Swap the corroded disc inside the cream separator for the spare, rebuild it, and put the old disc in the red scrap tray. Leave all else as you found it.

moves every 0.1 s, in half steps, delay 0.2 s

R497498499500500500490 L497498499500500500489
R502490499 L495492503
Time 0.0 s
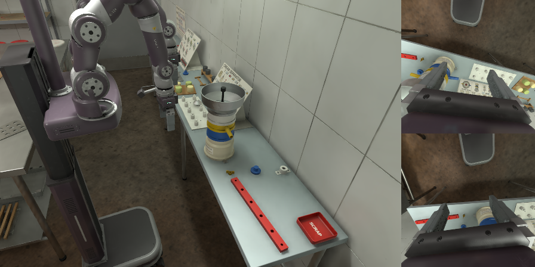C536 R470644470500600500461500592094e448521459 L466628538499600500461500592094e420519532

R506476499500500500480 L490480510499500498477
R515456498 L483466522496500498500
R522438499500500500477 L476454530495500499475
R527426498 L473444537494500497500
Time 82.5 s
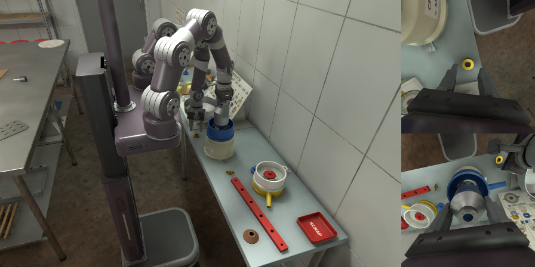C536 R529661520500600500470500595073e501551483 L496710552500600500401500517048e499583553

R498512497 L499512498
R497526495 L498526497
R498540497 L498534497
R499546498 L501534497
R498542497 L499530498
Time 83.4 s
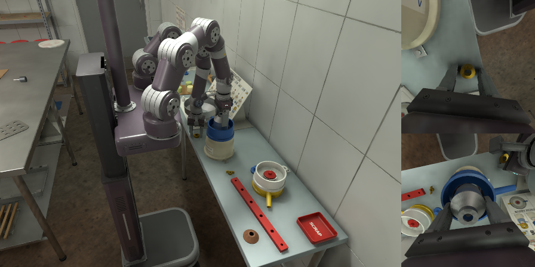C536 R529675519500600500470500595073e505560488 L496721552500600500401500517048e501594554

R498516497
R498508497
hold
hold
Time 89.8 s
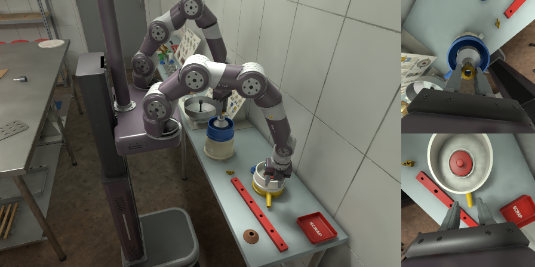C536 R578694434502599515598500483039e539578430 L527662521500600499440500420031e493543524

R498530501 L498516501
R497534502 L497518502
R498534501 L497514502
R498532501
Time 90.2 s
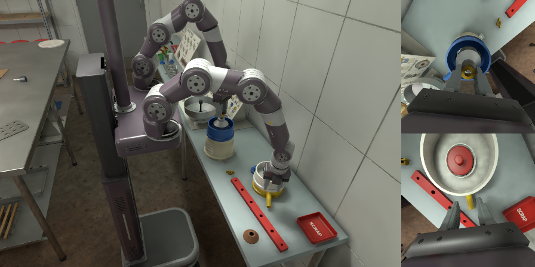C536 R577702434502599515599501483039e540586430 L527666521500600499440500420031e495547524

R497532502 L498500501
R497532502
R498532501
R499532503
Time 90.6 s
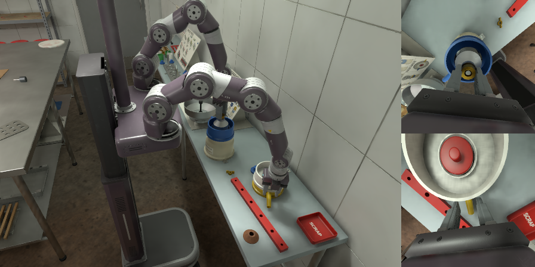C536 R577710434502599515599501483039e542593430 L527667521500600500440500420031e495548523

R498532504
R500526507
R499520510
R497512506
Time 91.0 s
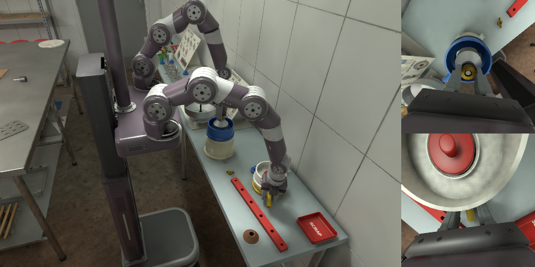C536 R577716434502599515599501483039e542598430 L527667521500600500440500420031e495548523

hold
hold
R498496501
hold
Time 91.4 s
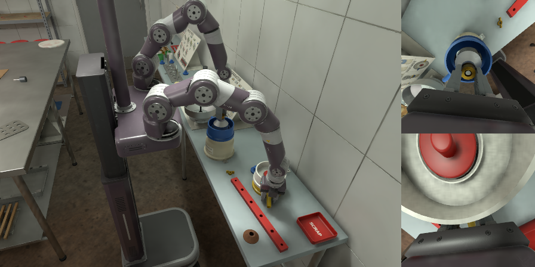C536 R577719435502599515598501483039e543601431 L527667521500600500440500420031e495548523

hold
R498498501500500500461
hold
hold
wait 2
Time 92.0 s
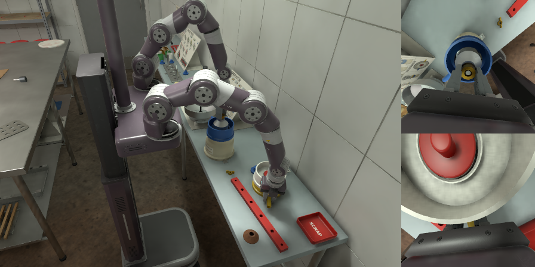C536 R577720435502599515598501483019e543601431 L527667521500600500440500420031e495548523

hold
L497500502502542499500
L497500502502586499500
L497500502500600500500
L497500502500600500500
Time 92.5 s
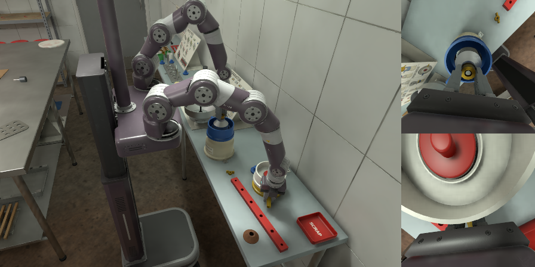C536 R577720435502599515599501483019e543601431 L527667520500600500418500442031e495548523

L497500502500602500500
L497500502500602500500
L496500500500602500500
L496500500500602500500
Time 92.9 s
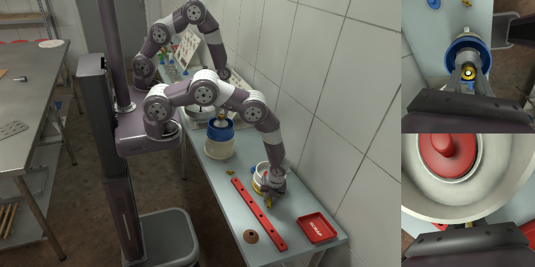C536 R578720435502599515599501483019e543601431 L527667521500600500401500515031e495548523

L497500502500602500500
L497500502500602500500
L496500500500602500500
L496500500503602501500
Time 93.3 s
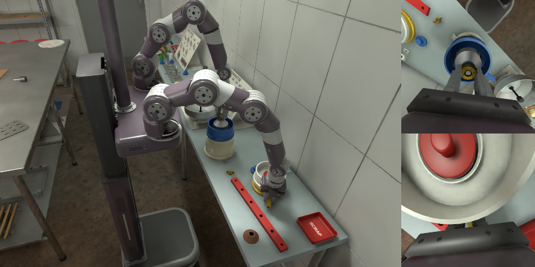C536 R578720435502599515598501483019e543601431 L527667521500600500440501580031e495548523

L497500502503602501500
L495500503500602500500
L495500503500602500500
L495500503503602501500
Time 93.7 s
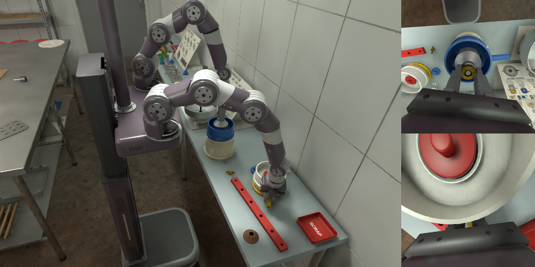C536 R578720435502599515599501483019e543601431 L527667520501600499513500599031e495548523

L497500502503602501500
L497500502503602501500
L497500502503602501500
L497500502502602499500
